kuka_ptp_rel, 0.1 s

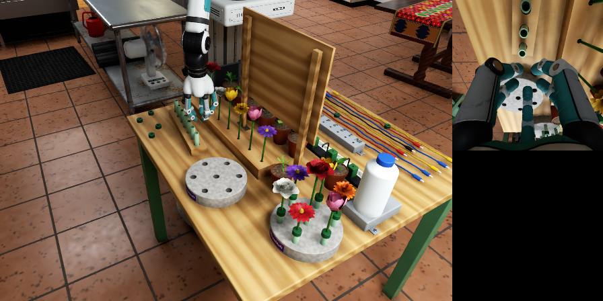R joints 46 43 114 2 22 -84, 379 -331 965, 1 1 -100, 81 58 1, 30, tips 0 -24 147, 22 -7 146, 13 18 146, -13 18 146, -22 -7 146. Torso joints 880. Base. Camera 1276 -750 1578, -68 40 -61, 50 87 1

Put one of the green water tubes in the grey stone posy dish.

PTP_REL {A1 0.68, A2 2.38, A3 -1.09, A4 0.27, A5 -1.15, A6 0.33}
GRIP(30.7)
